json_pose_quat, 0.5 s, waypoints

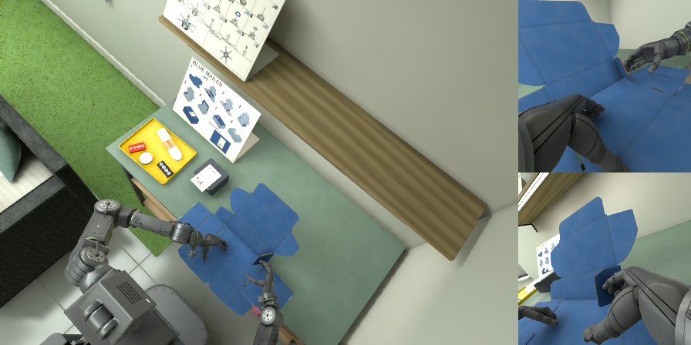R 480 -160 62, 0 91 -41, 100 -1 0, 65, tips 13 0 105, 17 77 106, 3 79 105, -11 79 102, -23 80 90. L 418 7 23, -17 -48 -86, -94 33 1, 81, tips 12 10 103, 18 -89 104, 3 -90 105, -11 -90 102, -24 -88 86. Base. Camera 186 -206 1505, 39 20 -90, 67 -73 12
{"right": {"position": [0.480, -0.160, 0.062], "rotation": [0.385, -0.596, -0.590, -0.385], "gripper": 0.065, "thumb": [0.013, 0.000, 0.105], "index": [0.017, 0.077, 0.106], "middle": [0.003, 0.079, 0.105], "ring": [-0.011, 0.079, 0.102], "little": [-0.023, 0.080, 0.090]}, "left": {"position": [0.418, 0.007, 0.023], "rotation": [0.217, 0.559, -0.787, 0.149], "gripper": 0.081, "thumb": [0.012, 0.010, 0.103], "index": [0.018, -0.089, 0.104], "middle": [0.003, -0.090, 0.105], "ring": [-0.011, -0.090, 0.102], "little": [-0.024, -0.088, 0.086]}, "base": [0.000, 0.000, 0.000]}

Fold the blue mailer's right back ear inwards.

{"right": {"position": [0.479, -0.196, 0.073], "rotation": [0.384, -0.595, -0.592, -0.386], "gripper": 0.066, "index": [0.018, 0.078, 0.105], "little": [-0.024, 0.079, 0.090]}, "left": {"position": [0.415, 0.007, 0.014], "rotation": [0.232, 0.562, -0.782, 0.136], "thumb": [0.012, 0.011, 0.103], "middle": [0.003, -0.089, 0.105], "ring": [-0.017, -0.077, 0.105]}, "base": [0.000, 0.000, 0.001]}
